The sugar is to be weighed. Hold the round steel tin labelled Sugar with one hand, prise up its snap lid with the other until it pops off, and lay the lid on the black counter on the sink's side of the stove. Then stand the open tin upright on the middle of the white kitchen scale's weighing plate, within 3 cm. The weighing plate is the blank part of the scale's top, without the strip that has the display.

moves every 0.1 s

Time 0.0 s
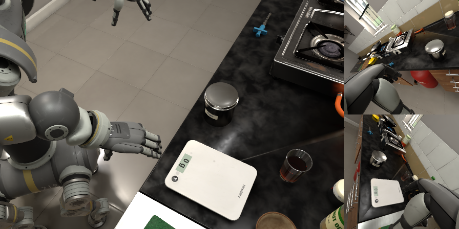C554 R482631321500600500596500528081t513490603i518589604m503590605r489590602l476588586e388569290 L474627424500600500404500471081t513510603i518411604m503410605r489410602l476412586e439586496

hold
Rt500499500i500502500
Rt500493497i500508496m500505498r500502499
Rt498486492i500515491m500512493r500508496l500504497
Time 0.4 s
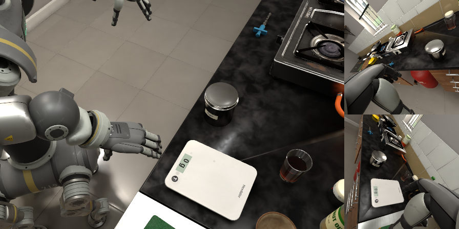C554 R482631321500600500596500528081t512488602i518590604m503591605r489590602l476588586e388569290 L474627424500600500404500471081t513510603i518411604m503410605r489410602l476412586e439586496

Rt500483489i500521486m500515490r500514492l499508494
Rt498486489i500515489m500515489r500515490l498514487
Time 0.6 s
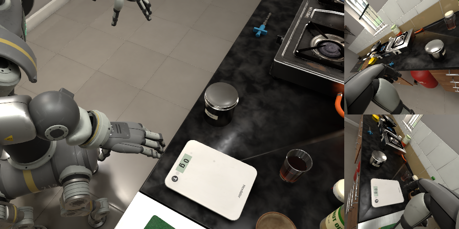C554 R482631321500600500596500528081t511477596i518601598m503600599r489598598l476590584e388569290 L474627424500600500404500471081t513510603i518411604m503410605r489410602l476412586e439586496

Ri500510491m500511492
Ri500506493m500506495r500508493l498511488
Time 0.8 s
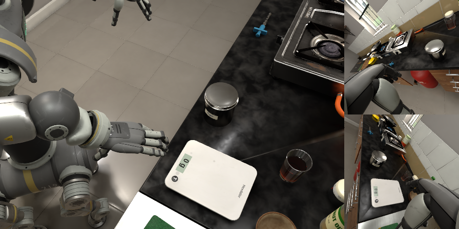C554 R482631321500600500596500528081t511470591i517607594m503609593r489606592l475599577e388569290 L474627424500600500404500471081t513510603i518411604m503410605r489410602l476412586e439586496

Rt500499498
Rt502499499
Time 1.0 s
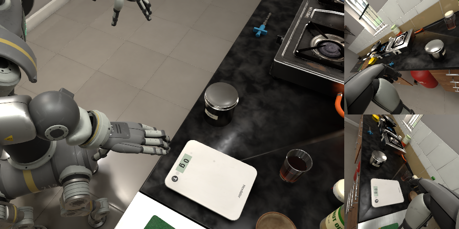C554 R482631321500600500596500528081t510469589i517611590m503611591r489610589l475603573e388569290 L474627424500600500404500471081t513510603i518411604m503410605r489410602l476412586e439586496

Ri500499499
Rt502500500 Lt500501500i500498500
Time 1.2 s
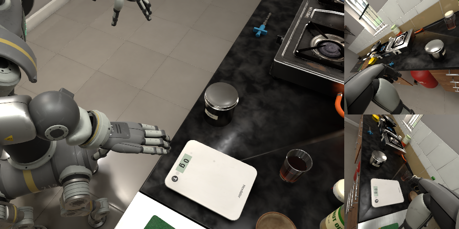C554 R482631321500600500596500528081t512469589i518611589m503611591r489611588l475603572e388569290 L474627424500600500404500471081t513510603i518411604m503410605r489410602l476412586e439586496

Ri500499501 Lt500507497i500492496m500495498r500498499
Lt500514493i500488493m500490494r500492496l499496497
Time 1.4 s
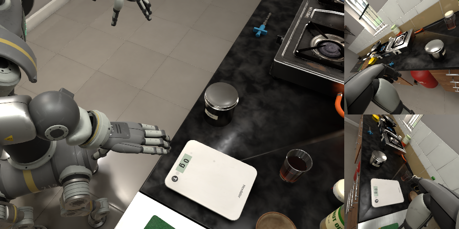C554 R482631321500600500596500528081t513469589i518610589m503611591r489611588l474604572e388569290 L474627424500600500404500471081t513512603i518410604m503409605r489410602l476412586e439586496

Lt499517489i500483489m500483488r500486492l499491493
Lt499514489i500485489r500485490l498485486
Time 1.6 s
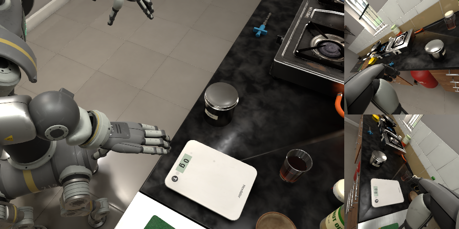C554 R482631321500600500596500528081t513469589i518610590m503611591r489611588l474604572e388569290 L474627424500600500404500471081t513523597i518402600m503400599r489402598l476410584e439586496

Li500489491m500491493l499487488
Lt501504496m500494496r500494495
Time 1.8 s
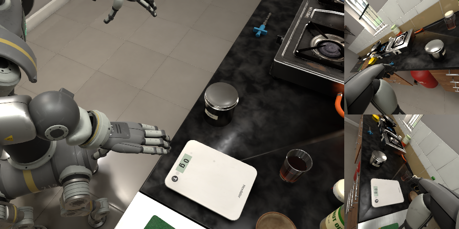C554 R482631321500600500596500528081t513469589i518610590m503611591r489611588l474604572e388569290 L474627424500600500404500471081t512530591i518393593m503393593r489394592l475400576e439586496

Li500497496r500495496
Lr500497497l499497496
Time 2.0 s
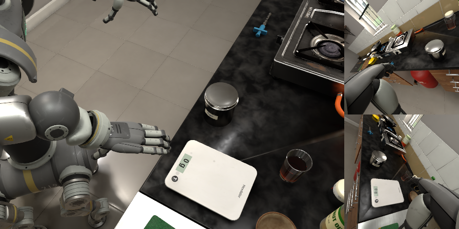C554 R482631321500600500596500528081t513469589i518610590m503611591r489611588l474604572e388569290 L474627424500600500404500471081t513531590i518391591m503390592r489391590l475398573e439586496

R501500500 Lt500500499l499497496
R504502501503501499500 Lt499500500
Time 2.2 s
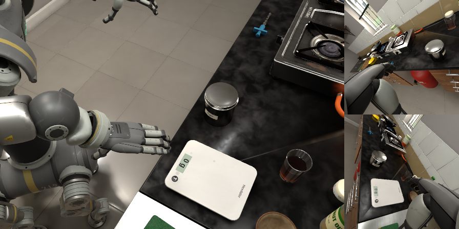C554 R483631321500600500596500528081t513469589i518610590m503611591r489611588l474604572e388569290 L474627424500600500404500471081t513531589i518390590m503389591r489389588l475397573e439586496

R509505504507502498500 Lt500500499
R515508506512502497500
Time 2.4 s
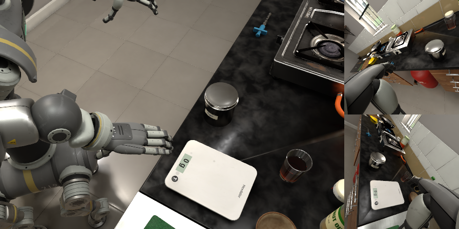C554 R484632322501600505596497527081t513469589i518610590m503611591r489611588l474604572e390570289 L473627424500600500404500471081t512531589i518390590m503389591r489389588l475396572e439586496

R520511508516503496500
R525514510520505496500
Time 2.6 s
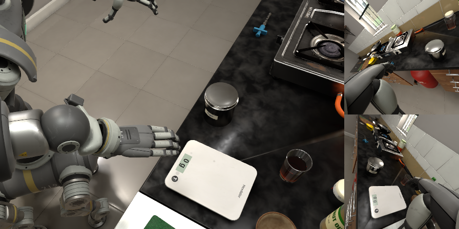C554 R489634324504599516597492525081t513469589i518610590m503611591r489611588l474604572e393575286 L474627424500600500404500471081t513531589i518390590m503389591r489389588l475396571e439586496

R530517513523507496500
R534521516525508495500
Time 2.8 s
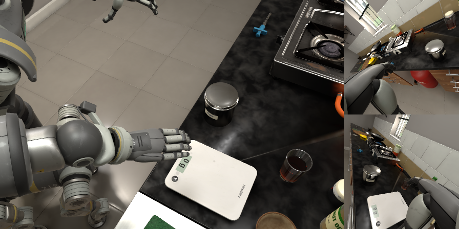C554 R495637327508594532597485518081t513469589i518610590m503611591r489611588l474604572e398580282 L473627424500600500404500471081t513531589i518390590m503389591r489389588l475396571e439586496

R536524519527508496500e533541484
R537526522528508497500e535547486
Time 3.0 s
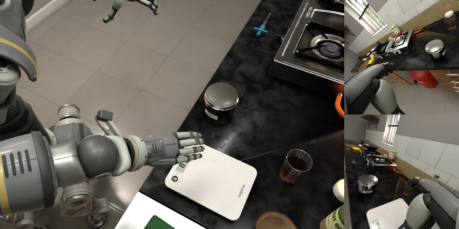C554 R503642332513586550598480508081t513469589i518610590m503611591r489611588l474604572e405589279 L474627424500600500404500471081t513531589i518390590m503389591r489389588l475396571e439586496

R537528525528509498500e538546491
R536531528527510500500
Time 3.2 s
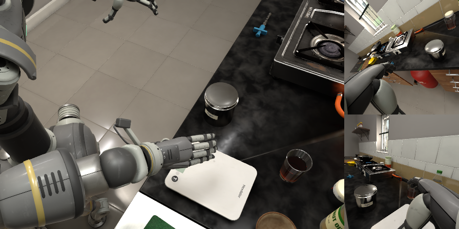C554 R511648338518573566597478498081t513469589i518610590m503611591r489611588l474604572e413599277 L474627424500600500404500471081t513531589i518390590m503389591r489389588l474396571e439586496

R533532531526509501500
R530534532524508502500
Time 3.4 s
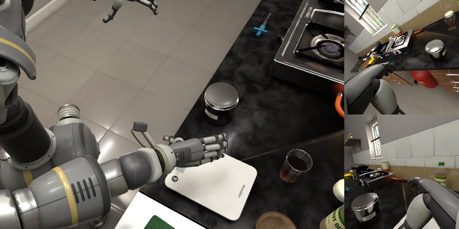C554 R519654345522559577597480487081t513469589i518610590m503611591r489611588l474604572e423608277 L473627424500600500404500471081t513531589i518390590m503389591r489389588l474396571e439586496

R527533534522508502500
R522532535519507502500
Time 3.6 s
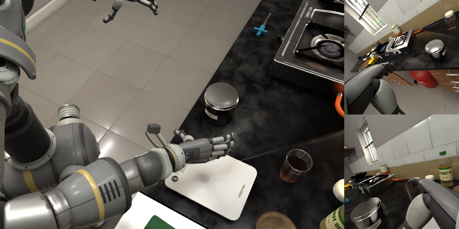C554 R525660352526546585596485479081t513469589i518610590m503611591r489611588l474604572e431617279 L474627424500600500404500471081t513531589i518390590m503389591r489389588l474395571e439586496

R517529534516506502500e533531516
R513525531513505502500e530524517
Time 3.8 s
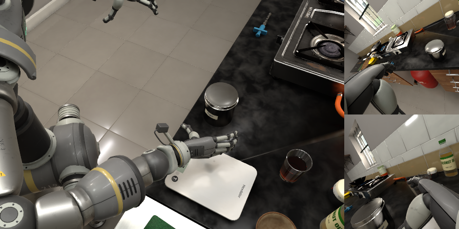C554 R529667360529536589596490473081t513469589i518610590m503611591r489611588l474604572e438624283 L474627424500600500404500471081t513531589i518390590m503389591r489389588l474395571e439586496

R510519528510504502500e525519516
R507517523508503502500e519516514
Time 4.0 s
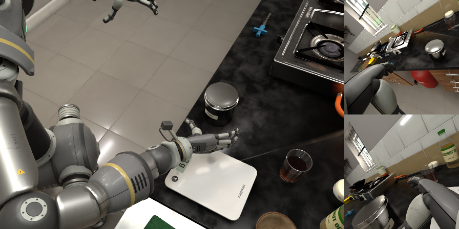C554 R531671366531529590595493469081t513469589i518610590m503611591r489611588l474604572e444628286 L474627424500600500404500471081t513531589i518390590m503389591r489389588l474395571e439586496

R505512517506503502500e514511511
R502507510
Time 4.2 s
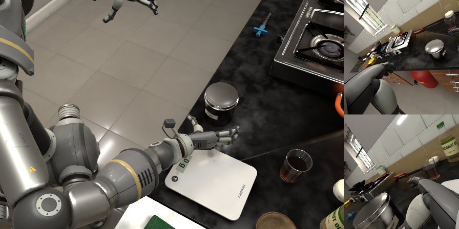C554 R532673370533525591594496467081t513469589i518610590m503611591r489611588l474604572e447631289 L474627424500600500404500471081t513531589i518390590m503389591r489389588l474395571e439586496

R500504504
R500501501
